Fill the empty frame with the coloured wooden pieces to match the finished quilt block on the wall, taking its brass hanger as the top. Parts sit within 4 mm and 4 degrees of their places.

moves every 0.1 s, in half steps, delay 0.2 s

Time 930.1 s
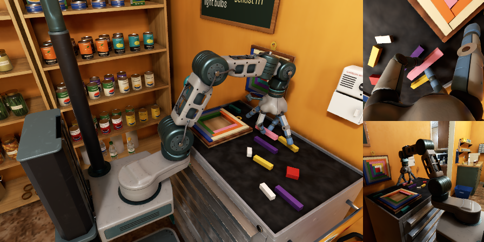C532 R583636451499600498588502547016t500482657i615500646m500517656r385500645e516559429

R402500579502500489500i502500498
R402500579502498489500i502500498
R404502576502498489500
R412504570503498491500
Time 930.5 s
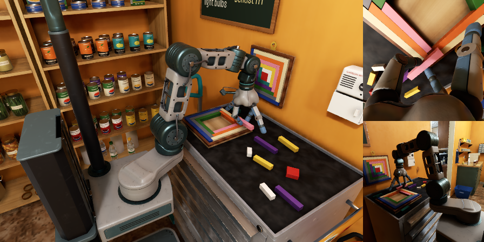C532 R562635469509600500588492547016t500482657i618500644m500517656r385500645e496554434

R433504554503500493500
R455504534
R479504516t500501500
hold
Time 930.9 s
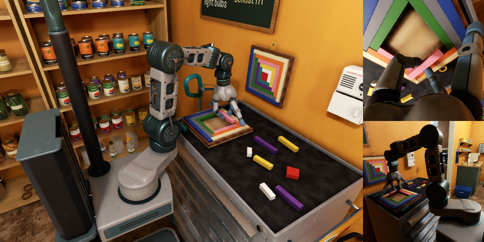C532 R547636481514599501587487547016t500482657i619500643m500517656r385500645e485553435

hold
hold
R503506501509498506500
R502510503519498511500
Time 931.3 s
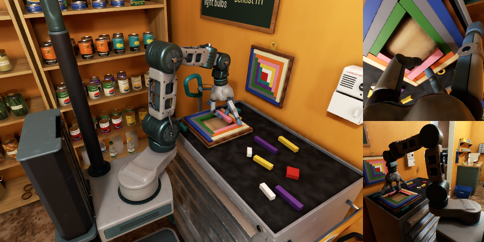C532 R547637481514599501587487547016t500482657i619500643m500517656r385500645e484553436

R503510501515500509500
R501510497
R501506497
R504502495
